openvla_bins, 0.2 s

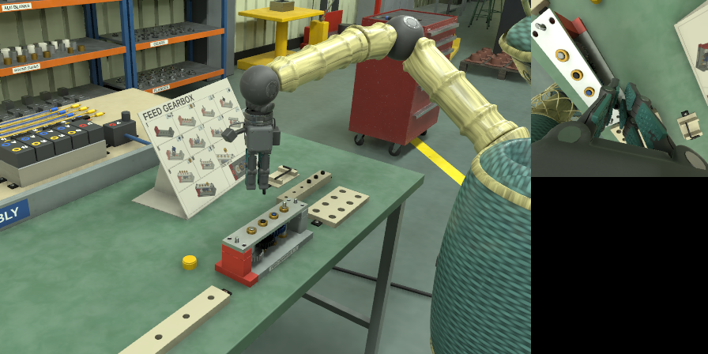R -21 8 1236, -3 90 44, -15 -44 88, 12. Base. Camera 1527, 4 -90 -44

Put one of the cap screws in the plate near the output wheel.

113 142 98 128 120 124 0 128 128 128
